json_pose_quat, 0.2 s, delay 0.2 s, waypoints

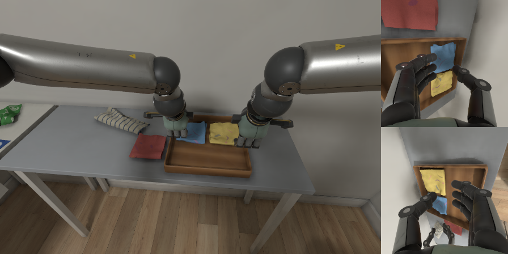R 588 -125 149, 50 1 -87, -87 0 -50, 30, tips 0 -25 145, 23 22 147, 0 23 147, -23 23 147. L 648 91 123, 59 0 -81, 81 -1 59, 32, tips 0 26 145, 23 -23 146, 0 -24 146, -23 -24 147. Base. Camera 140 7 554, 75 7 -66, 9 -100 0
{"right": {"position": [0.588, -0.125, 0.149], "rotation": [0.184, -0.685, 0.682, -0.181], "gripper": 0.030, "thumb": [0.000, -0.025, 0.145], "index": [0.023, 0.022, 0.147], "middle": [0.000, 0.023, 0.147], "ring": [-0.023, 0.023, 0.147]}, "left": {"position": [0.648, 0.091, 0.123], "rotation": [0.219, 0.674, 0.670, 0.221], "gripper": 0.032, "thumb": [0.000, 0.026, 0.145], "index": [0.023, -0.023, 0.146], "middle": [0.000, -0.024, 0.146], "ring": [-0.023, -0.024, 0.147]}, "base": [0.000, 0.000, 0.000]}

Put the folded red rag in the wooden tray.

{"right": {"position": [0.589, -0.125, 0.149], "rotation": [0.184, -0.684, 0.682, -0.183], "gripper": 0.031, "middle": [0.000, 0.024, 0.147]}, "left": {"position": [0.649, 0.105, 0.122], "rotation": [0.220, 0.673, 0.670, 0.222], "gripper": 0.049, "thumb": [0.000, 0.036, 0.145], "index": [0.023, -0.034, 0.146], "middle": [0.000, -0.034, 0.146], "ring": [-0.023, -0.034, 0.147]}}
